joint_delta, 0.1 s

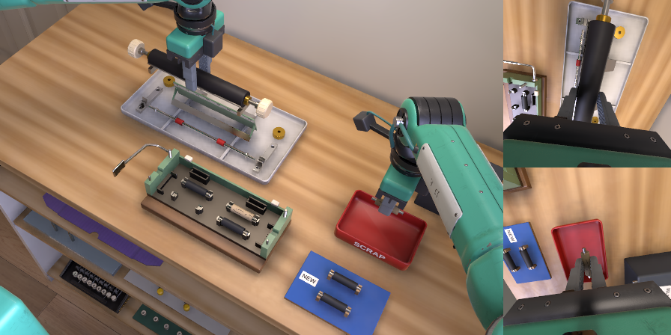R joints 108 52 -118 89 -78 77 -58, 637 -376 80, -1 1 -100, 100 1 -1, 13. L joints 92 16 -87 76 91 -94 -29, 665 33 133, -1 0 -100, 100 1 -1, 35. Torso joints 565. Base. Camera 102 -382 812, 52 27 -81, 51 -86 5

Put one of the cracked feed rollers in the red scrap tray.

R461498496482481466489487 L501500501501501499500465 B500500500
